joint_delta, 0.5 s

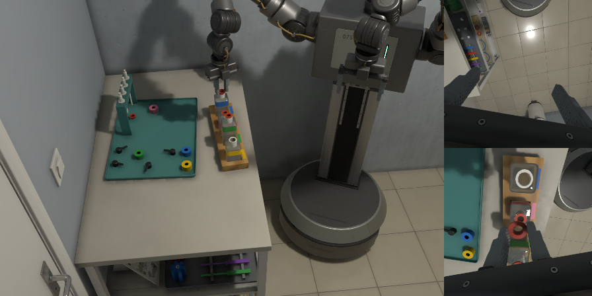R joints -8 127 -2 132 -58 20 94, 328 -480 197, -1 -1 -100, -72 69 0, 27. L joints 158 -5 -137 94 -27 64 -162, 456 23 399, 0 0 -100, 0 100 0, 110. Torso joints 743. Base. Camera 1636 48 1289, -65 -27 -71, -35 94 -4

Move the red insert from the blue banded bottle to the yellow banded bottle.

R237599744358537537590473 L499498500497500502500500
